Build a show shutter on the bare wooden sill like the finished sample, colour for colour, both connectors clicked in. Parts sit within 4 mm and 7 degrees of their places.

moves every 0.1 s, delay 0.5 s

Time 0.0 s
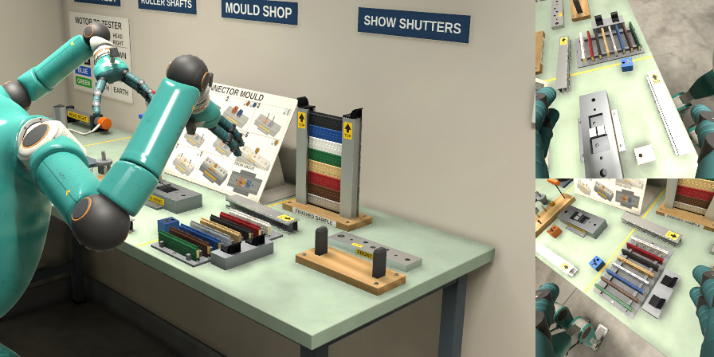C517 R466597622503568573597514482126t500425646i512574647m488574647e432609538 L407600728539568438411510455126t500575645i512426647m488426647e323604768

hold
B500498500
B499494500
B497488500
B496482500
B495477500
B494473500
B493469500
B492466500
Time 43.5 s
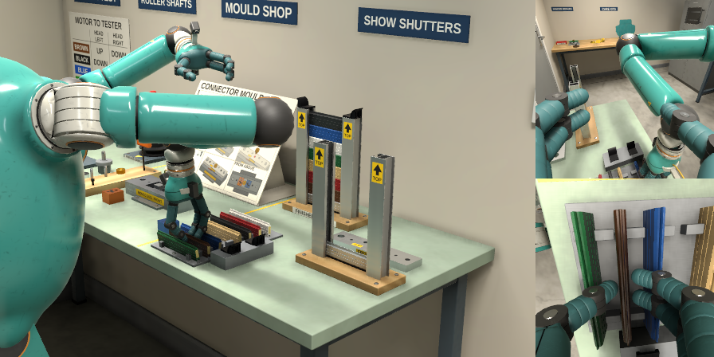C517 R455657645507600506573491568013t500485645i512515646m488515646e499579588 L466571673539520410408506462070t500544646i512457647m488457647e379590705

R500495500t500506497i500496498m500495498
R500483500t500512494i500491496m500491496e501486500
R502469500t500516492i500488495m500488495
R505458498
R510452496501500500500m500488495
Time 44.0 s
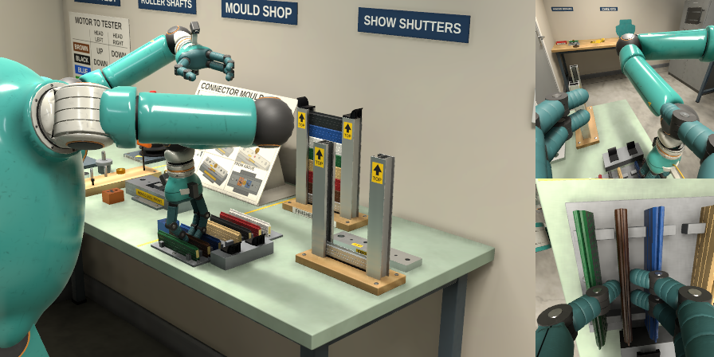C517 R455657645507600506573491568007t500488646i512512647m488512647e499579588 L466570673539520410408506462070t500544646i512457647m488457647e379590705

R516451493
R522452491502501499500
R526455490502501499500
R530457488502500499500
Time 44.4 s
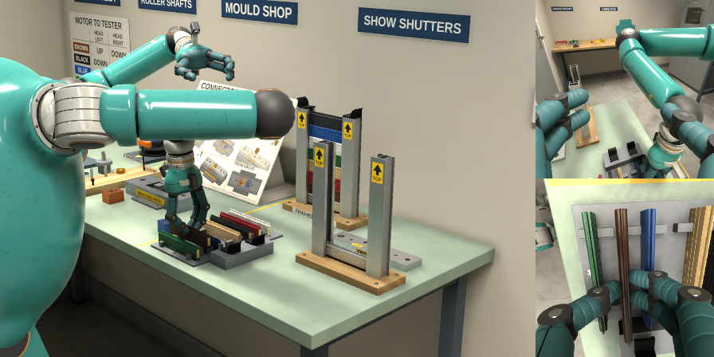C517 R455647645507600506573491568005t500490645i512511646m488511646e500571586 L466570673539520410408506462070t500544646i512457647m488457647e379590705

R533459487502500499500
R535462486502501498500
R537465486502501498500
R540467486502500497500
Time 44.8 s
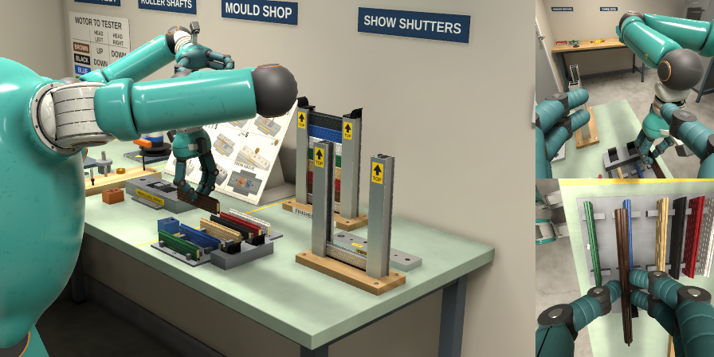C517 R462629642508599508573489567004t500490645i512511646m488511646e500561577 L466570673539520410408506462070t500544646i512457647m488457647e379590705

R541469485502500497500
R543472484502500497500
R545475484502500497500
R546478483502500496500
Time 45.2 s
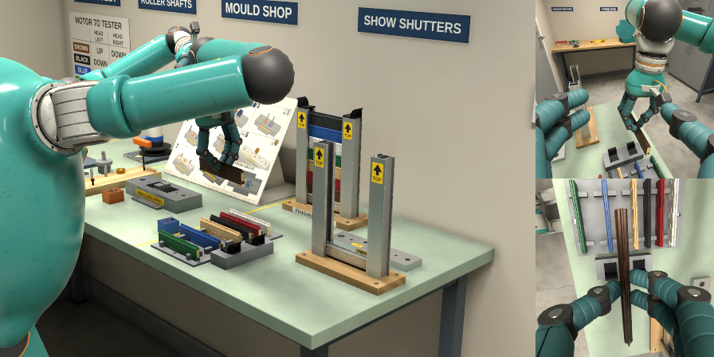C517 R476611637510599511573485566004t500490645i512511646m488511646e498553561 L466571673539520410408506462070t500544646i512457647m488457647e379590705

R547482483502500496500
R548485484502500496500
R550489484502500496500
R550495484502500495500
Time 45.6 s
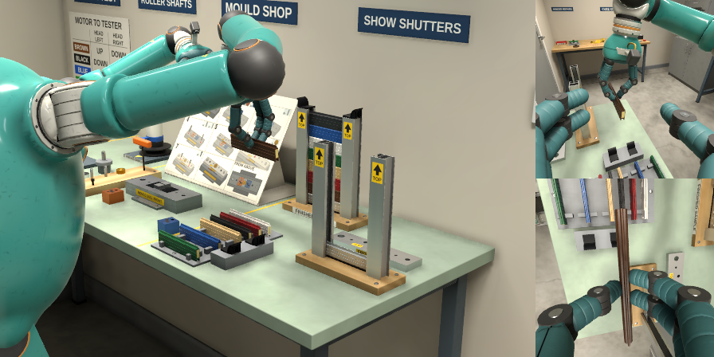C517 R496596630514598515573480566004t500490645i512511646m488511646e493548546 L466570673539520410408506462070t500544646i512457647m488457647e379590705

R549500484502500495500
R543504486502499496500
R532508490502499497500
R519508494501500498500
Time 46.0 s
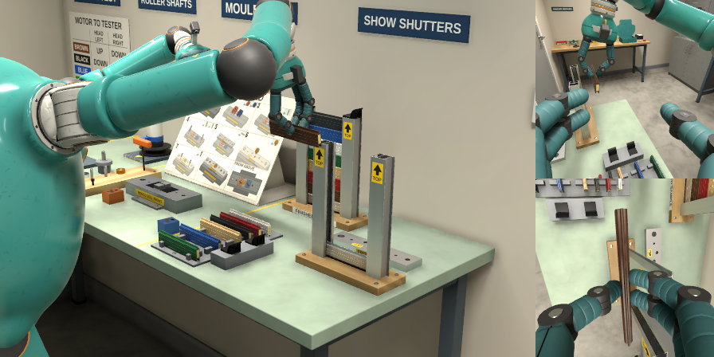C517 R517588623518597519572474565004t500490645i512511646m488511646e490548540 L466571673539520410408506462070t500544646i512457647m488457647e379590705

R507503498
hold
R499500501500500499500
hold
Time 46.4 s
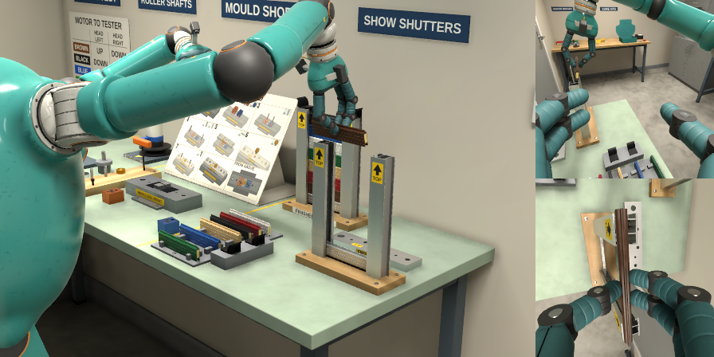C517 R535588617523595522570469565004t500490645i512511646m488511646e490548539 L466571673539520410408506462070t500544646i512457647m488457647e379590705

hold
R500503499
R499505499
R498505498
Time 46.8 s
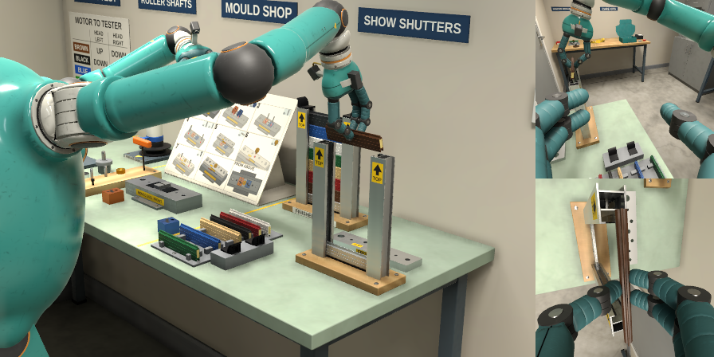C517 R540590616524594523569467564004t500490645i512511646m488511646e490549538 L466570673539520410408506462070t500544646i512457647m488457647e379590705

R498503498
R498502499499501501500
R499503500498501502500
R502504501496500504500e505499511
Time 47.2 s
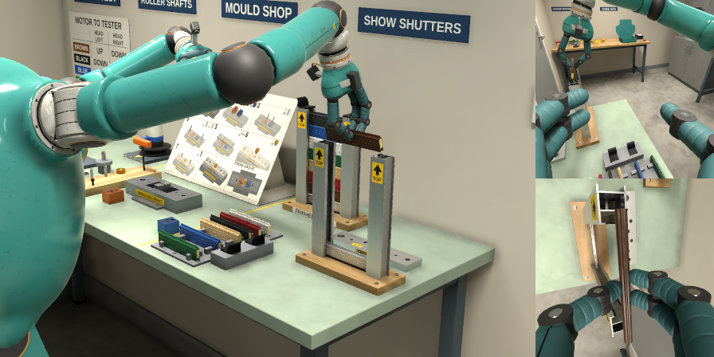C517 R540591616525594523569466564004t500490645i512511646m488511646e490549538 L466571673539520410408506462070t500544646i512457647m488457647e379590705

R503505502495500506500
R503506504494500508500
R503511503492500508500
R502518502494500506500
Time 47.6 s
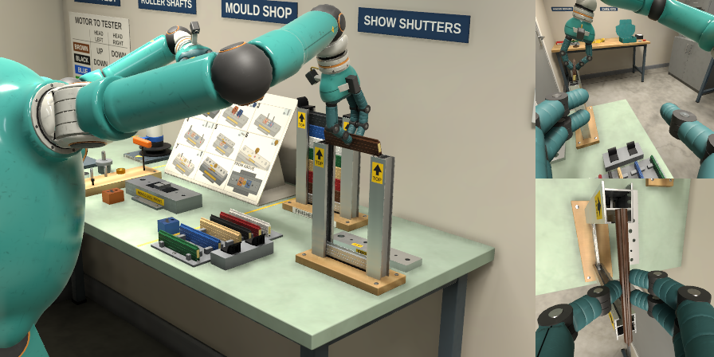C517 R539592615524595521570468564004t500490645i512511646m488511646e490549538 L466570673539520410408506462070t500544646i512457647m488457647e379590705

R501526501
R501536500503500497500
R500544499507500492500
R498548498509500490500
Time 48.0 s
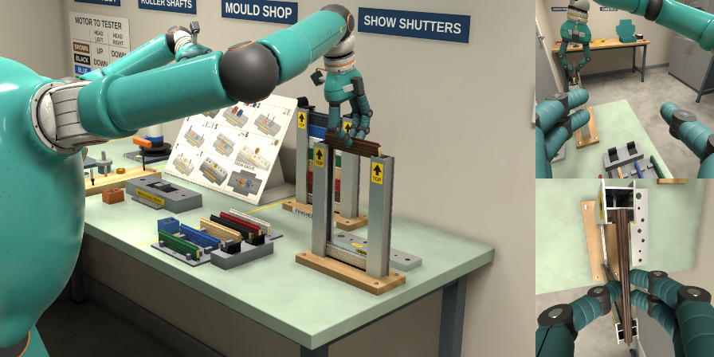C517 R540595616515598514572480566004t500490645i512511646m488511646e493550546 L466571673539520410408506462070t500544646i512457647m488457647e379590705

R498549499508500491500t500513494i500488495
R499550500505500495500
R500551500
R500548500
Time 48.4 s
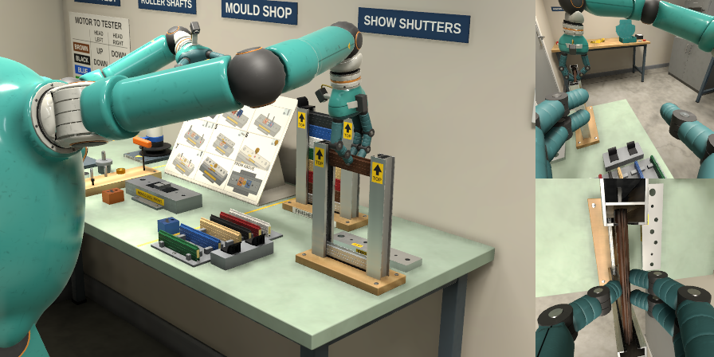C517 R541606616513599511572483567004t500490645i512511646m488511646e494552546 L466571673539520410408506462070t500544646i512457647m488457647e379590705

R500542500
R500531500
R501520500
R500510500t500512495m500486494
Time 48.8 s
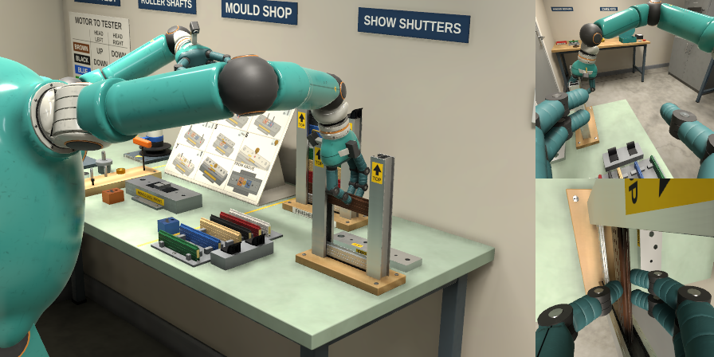C517 R540630616524595522570468564004t500490644i512512646m488512647e492556540 L466570673539520410408506462070t500544646i512457647m488457647e379590705

R500503500
hold
hold
Rt500506497i500493497m500493497
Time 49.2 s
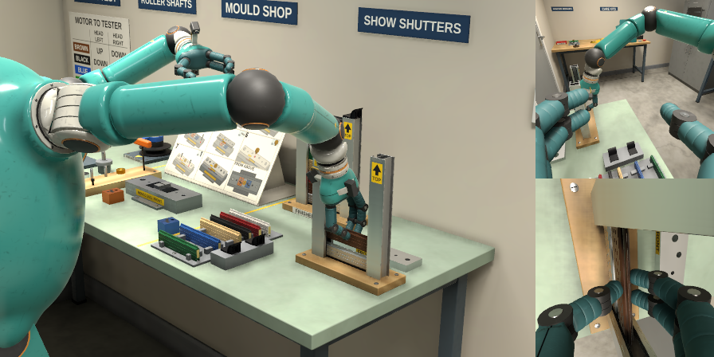C517 R540645616524595522570468564004t500490644i512512646m488512647e494560542 L466571673539520410408506462070t500544646i512457647m488457647e379590705

R500498500t500499500i500499500m500499500
R498488498t500498500i500501500m500501500
R493477494t500497500i500503500m500502500
R479471487501501501500t500498500
R465473482502502502500i500499499m500499499
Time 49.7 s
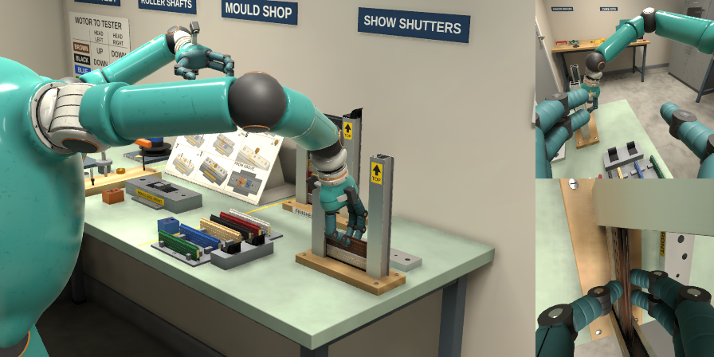C517 R540647616524595522570468564005t500490644i512512646m488512647e495561543 L466571673539520410408506462070t500544646i512457647m488457647e379590705

R456481492504504503500t500499500i500498499
R453493508505505505500t500498501
R456502524504505506500t500498501
R461507534503504506500t500498501
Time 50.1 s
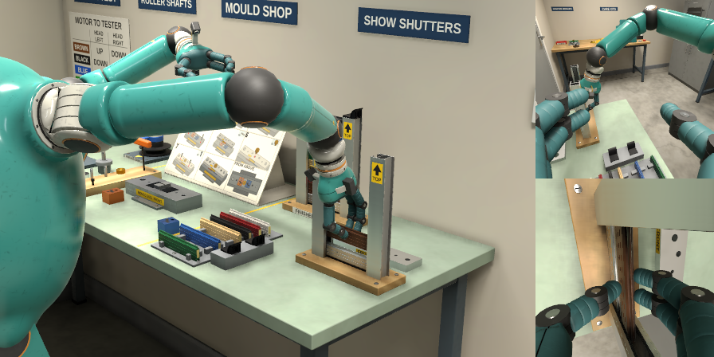C517 R538641615524594522570467564013t500488644i512518648m488518648e493558540 L466571673539520410408506462070t500544646i512457647m488457647e379590705

R465509539502502505500e517513526
R468510542501501504500
R470510545499500504500
R472512545498500504500
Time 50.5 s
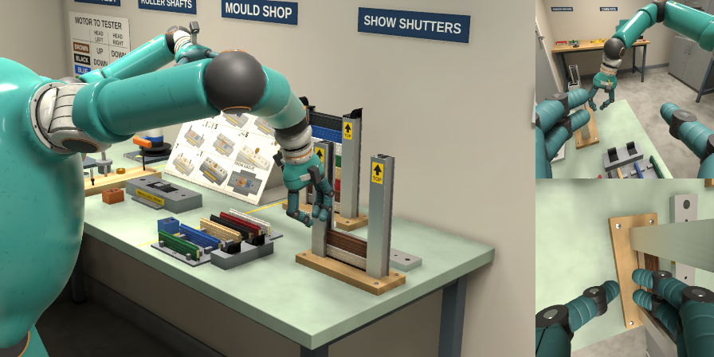C517 R519634614521594526575467557012t500486645i512515646m488515647e487551532 L466570673539520410408506462070t500544646i512457647m488457647e379590705

R473511546497499503500
R474511547495498502500
R475512547494496502500e507518561
R476512547492495502500
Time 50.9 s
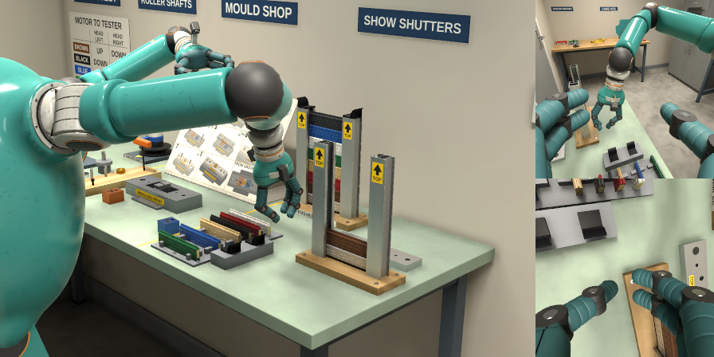C517 R502639633514595527579473555013t500485645i512515646m488515647e496559547 L466570673539520410408506462070t500544646i512457647m488457647e379590705

R478513546490494502500
R480515543490494501500
R487518528492495500500
R495520511496497500500
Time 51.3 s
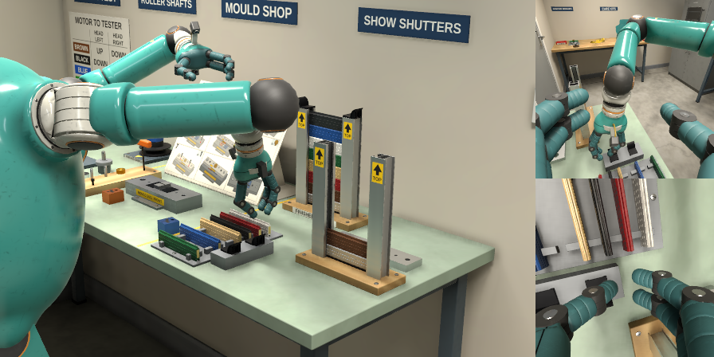C517 R491644653510597520578480559013t500485645i512515646m488515647e501568571 L466570673539520410408506462070t500544646i512457647m488457647e379590705

R499518502499499500500
R500514500
R500507500
hold
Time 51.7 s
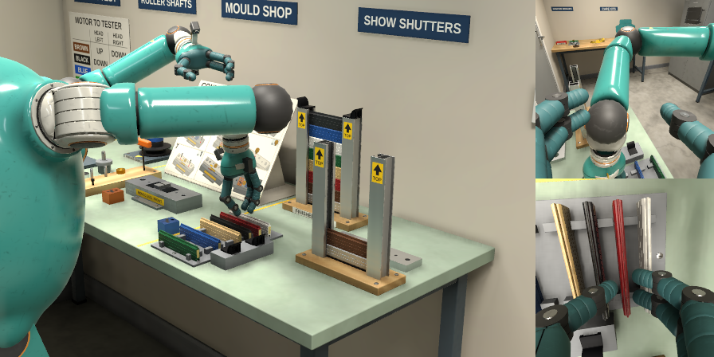C517 R482651670507600507573490567013t500485645i512515646m488515647e498575596 L466571674539520410408506462070t500544646i512457647m488457647e379590705

Rt500499500
hold
R500501500t500504500i500496500m500495500
hold
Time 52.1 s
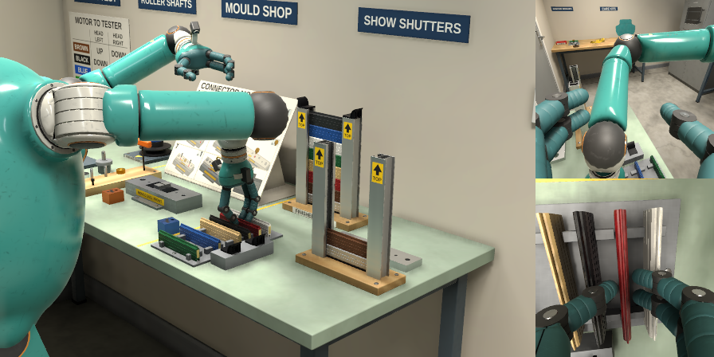C517 R482657671507600506573491568013t500485645i512515646m488515647e497579598 L466570673539520410408506462070t500544646i512457647m488457647e379590705

R500501500t500505500i500496500m500495500
Rt500500499i500495500
R500499500t500503498i500498499m500497498
R500488500t500510496i500494497m500492497
R501475500501500500500t500516493i500491495m500489495
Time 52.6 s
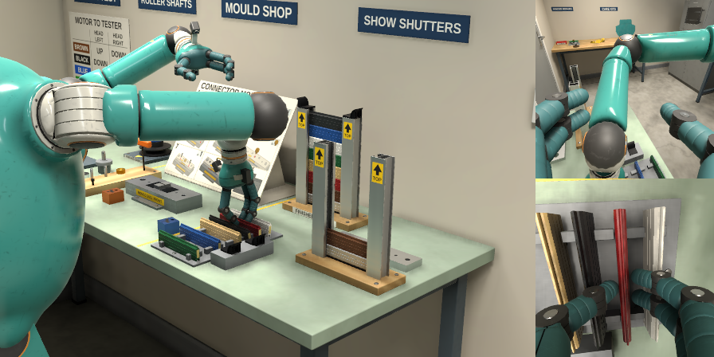C517 R482657671507600506573491568010t500486645i512513646m488513647e497579598 L466571673539520410408506462070t500544646i512457647m488457647e379590705

R504469499507501498500t500516493i500490496m500488495e505481484
R508468498514503496500i500489496e507480472
R515463497517504496500
R521457495517504496500i500489495
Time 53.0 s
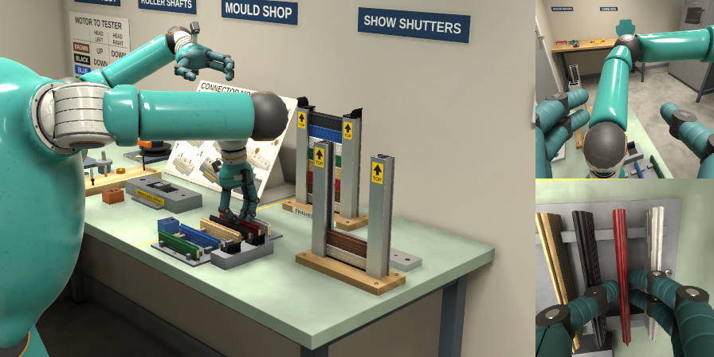C517 R482655671507600506573491568006t500488645i512511646m488510647e497578597 L466571673539520410408506462070t500544646i512457647m488457647e379590705

R524454493514503495500
R526453492511502495500
R528453490507502496500
R529454487504501497500
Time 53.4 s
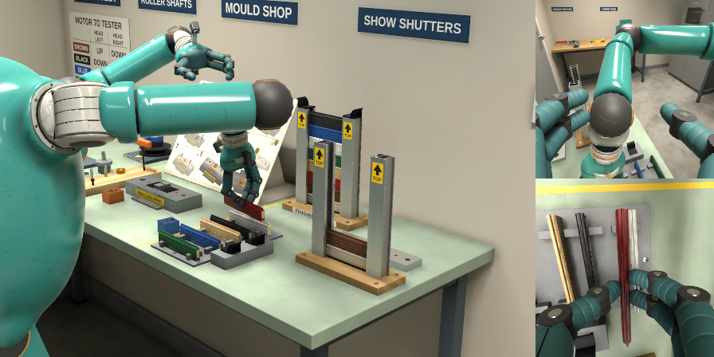C517 R486640670512597522575476562004t500489645i512511646m488510646e500570587 L466570673539520410408506462070t500544646i512457647m488457647e379590705

R530456484501500497500
R531457481499500497500e495481480
R531460478497500498500e494481481
R531462475496500498500
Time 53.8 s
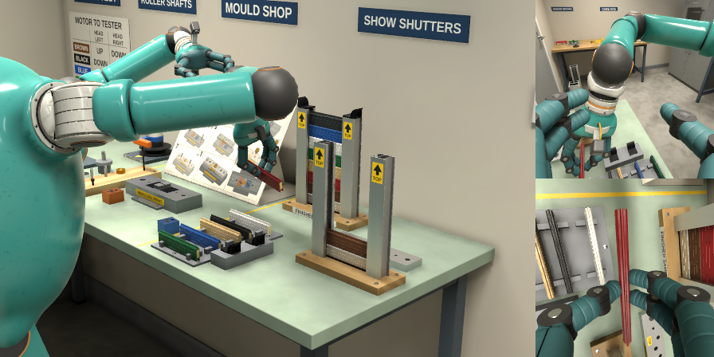C517 R498620667520590538575461554004t500489645i512511646m488510646e500561572 L466571673539520410408506462070t500544646i512457647m488457647e379590705

R531464472495499498500
R531469467494499499500
R531472464494499499500
R531476461494498499500
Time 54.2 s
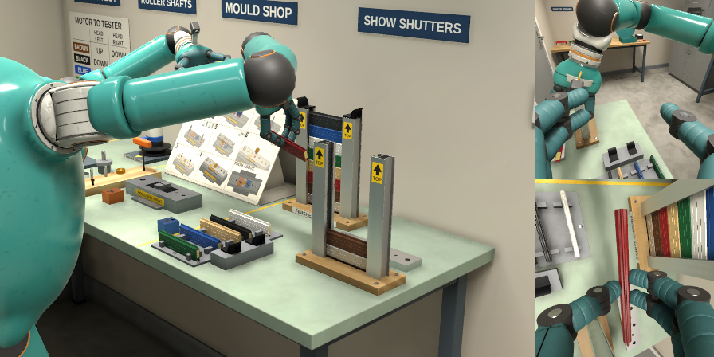C517 R511602659523590537573459554004t500489645i512511646m488510646e498553562 L466571673539520410408506462070t500544646i512457647m488457647e379590705

R529484456494498499500
R527491453495499499500
R524502452496500499500
R520512455496499499500
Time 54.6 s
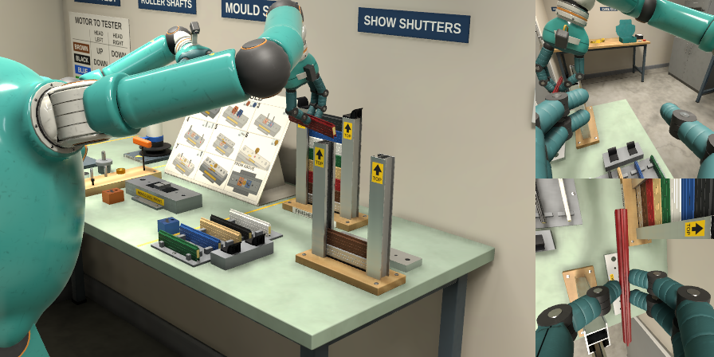C517 R525587645524592531571462559004t500489645i512511646m488510646e496549555 L466571673539520410408506462070t500544646i512457647m488457647e379590705

R512518468
R505519482498500500500
R501513493
hold
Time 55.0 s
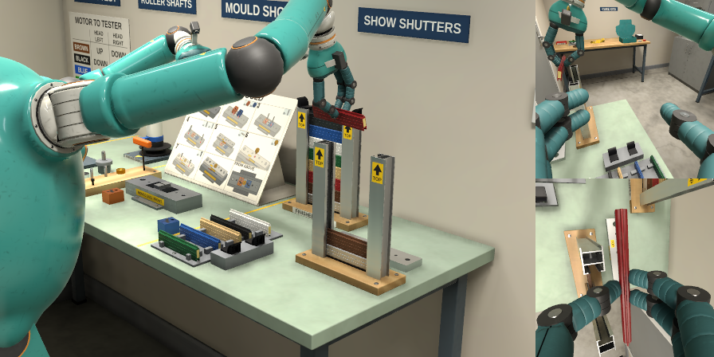C517 R536583625524594525570465563004t500489645i512511646m488510646e492548545 L466570673539520410408506462070t500544646i512457647m488457647e379590705

R500500500
hold
R500500500
hold
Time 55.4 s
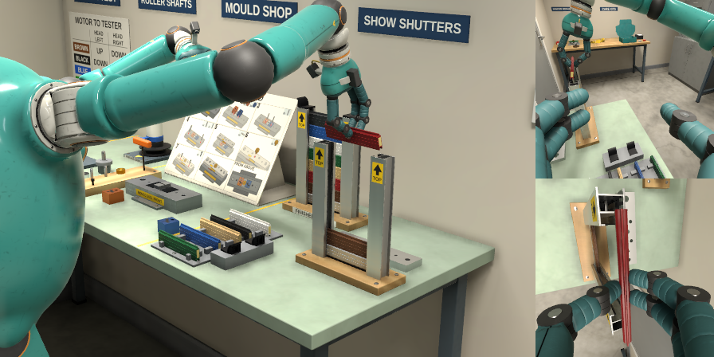C517 R540590616525594522569467564004t500489645i512511646m488510646e490548538 L466571673539520410408506462070t500544646i512457647m488457647e379590705

R500502500
R500504500500499500500
R500504500
R499503500
R499503499499500500500
R499503499499500501500
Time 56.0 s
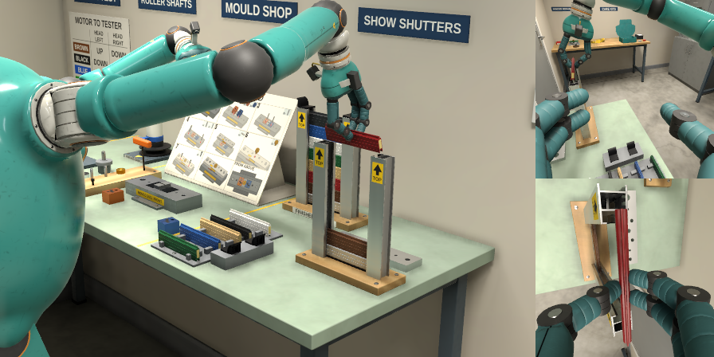C517 R540590616525594522569467564004t500489645i512511646m488510646e490548538 L466571673539520410408506462070t500544646i512457647m488457647e379590705

R500503500498500503500
R502504501495500505500
R503506503493500506500
R503508504493500507500
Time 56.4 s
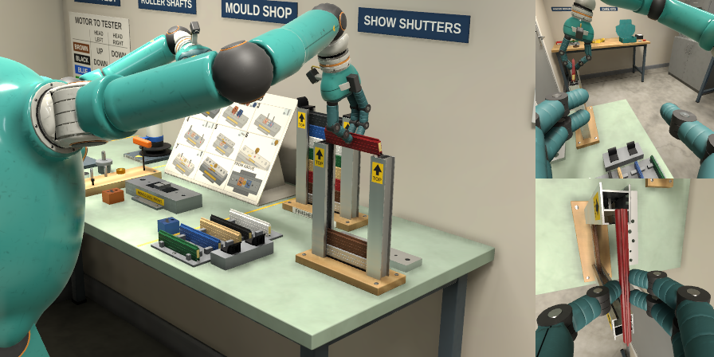C517 R540592616524594522569467565004t500489645i512511646m488510646e489548538 L466571673539520410408506462070t500544646i512457647m488457647e379590705

R503514503494500507500
R502523502495500505500
R501535500500500499500
R500544499506500493500
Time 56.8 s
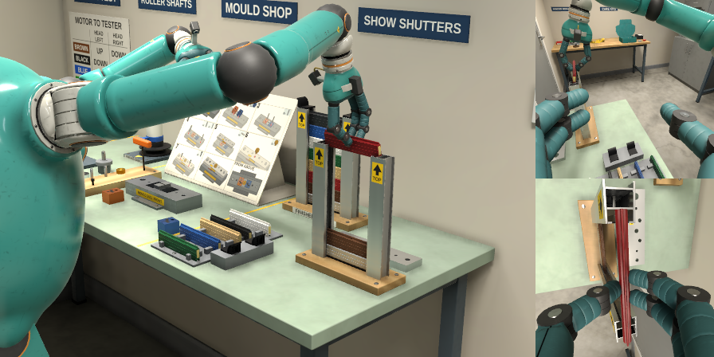C517 R540594616518597516570476567004t500489645i512511646m488510646e492550543 L466571673539520410408506462070t500544646i512457647m488457647e379590705

R499550498509500490500
R498553499509500491500
R499552500506500494500e497503493
R500549500503500498500t500513494i500488495m500486494
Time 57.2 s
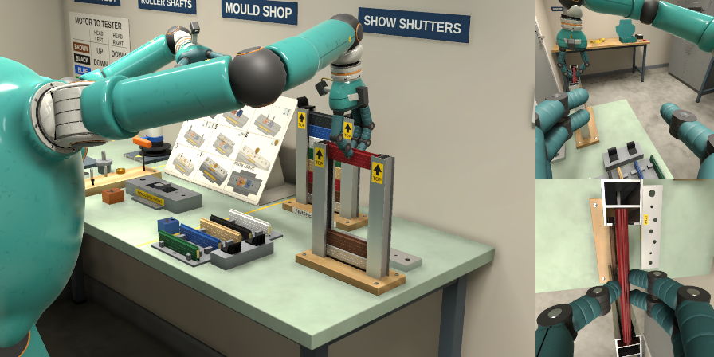C517 R541602617511599509572485568004t500489645i512511646m488510646e495552548 L466571673539520410408506462070t500544646i512457647m488457647e379590705

R500540501
R500528500
R500516500
hold
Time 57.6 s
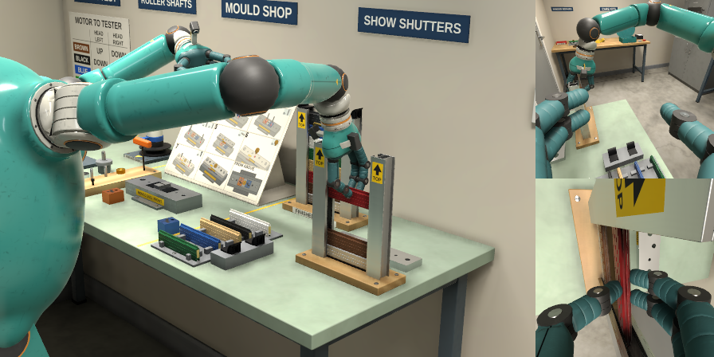C517 R540624616524595520569469565004t500490644i512511646m488511647e492554540 L466570673539520410408506462070t500544646i512457647m488457647e379590705

hold
R501501500
hold
Rt500506498i500493498m500493497
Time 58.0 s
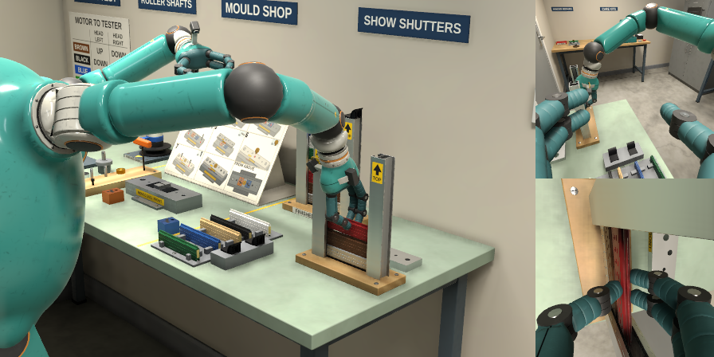C517 R540639616524595522569468565004t500490644i512512646m488511647e494557542 L466570673539520410408506462070t500544646i512457647m488457647e379590705

R500500500t500501500i500499500m500499500
R499493499t500499500i500501500m500501500
R496482496t500497500i500503500m500502500
R486475491500501500500i500502499
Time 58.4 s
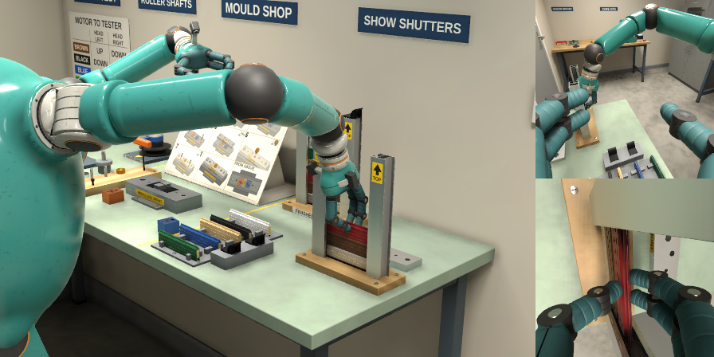C517 R540640616524595522569468565005t500490644i512512646m488511647e494557542 L466570673539520410408506462070t500544646i512457647m488457647e379590705

R470476484501503502500t500499500
R458485486501505503500t500499500m500502499
R451496496501507504500t500498500
R450505508500507505500t500498501m500501500
R452511518500505506500t500498501
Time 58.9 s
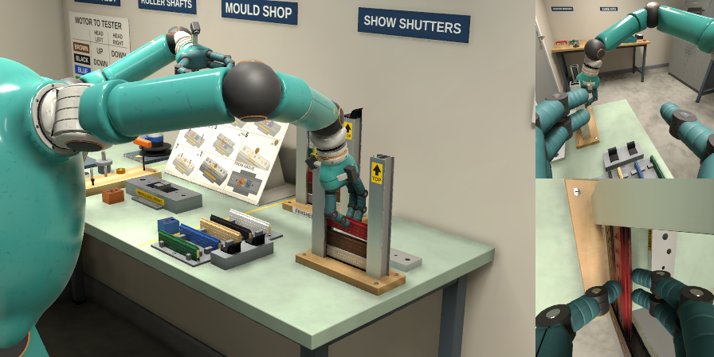C517 R539635615524595522569467565010t500488645i512515647m488514648e493556540 L466571673539520410408506462070t500544646i512457647m488457647e379590705

R455514526500504505500
R458515531499503505500
R461515534498501504500
R463515537498500504500e521519541
